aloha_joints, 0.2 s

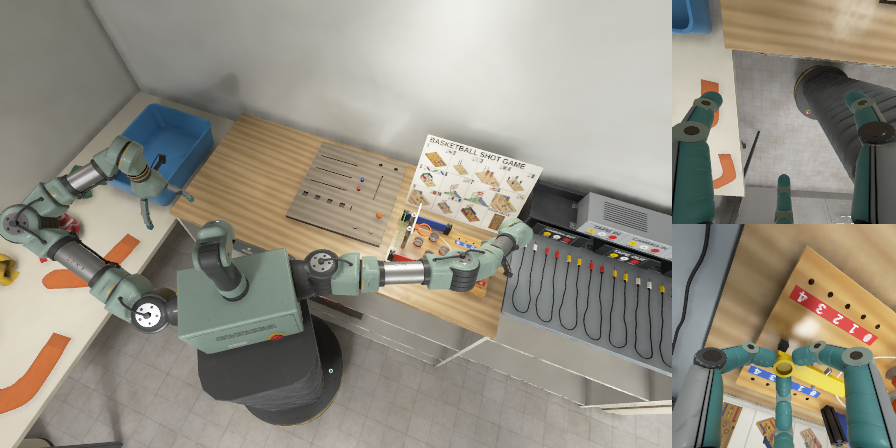R joints 81 107 -109 48 -92 86 37, 66 -821 63, 2 3 -100, 58 82 3, 21, tips 0 -18 132, 17 9 133, -16 9 133. L joints 120 47 -93 115 -105 122 -62, 399 212 329, 0 0 -100, 0 -100 0, 142, tips 0 82 147, 71 -41 147, -71 -41 147. Torso joints 430. Base. Camera -309 -174 1277, 47 -11 -87, -23 -97 0
[2.102, 0.814, -1.623, 2.001, -1.830, 2.128, -1.090, 1.00, 0.000, 0.082, 0.147, 0.071, -0.041, 0.147, -0.071, -0.041, 0.147, 1.416, 1.867, -1.898, 0.838, -1.609, 1.503, 0.641, 0.15, 0.000, -0.018, 0.132, 0.017, 0.009, 0.133, -0.016, 0.009, 0.133, 0.430, 0.000, 0.000, 0.000]

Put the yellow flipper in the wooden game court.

[2.102, 0.814, -1.623, 2.002, -1.830, 2.128, -1.089, 1.00, 0.000, 0.082, 0.147, 0.071, -0.041, 0.147, -0.071, -0.041, 0.147, 1.439, 1.861, -1.944, 0.832, -1.586, 1.475, 0.649, 0.04, 0.000, -0.016, 0.131, 0.006, 0.007, 0.127, -0.005, 0.007, 0.126, 0.430, 0.000, 0.000, 0.000]
